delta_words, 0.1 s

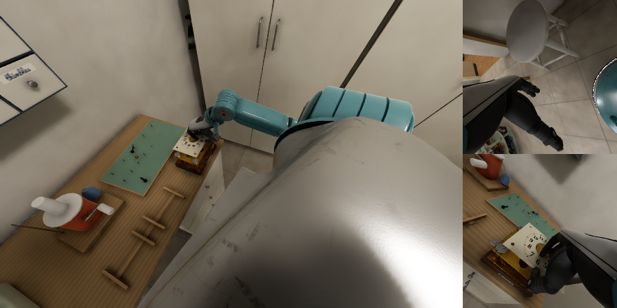R -118 488 390, 0 100 0, -93 0 37, 17, tips 17 24 107, 17 67 109, 6 45 63. L -203 753 -303, 58 77 -27, 81 -51 28, 96, tips 15 12 123, 21 -106 124, 4 -106 125. Base. Camera 1364, 0 83 56, 100 0 0

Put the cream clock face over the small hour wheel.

R up 1 tipnear 1 tipleft 1 close 15t499505498i501492496m500500500 B500500500
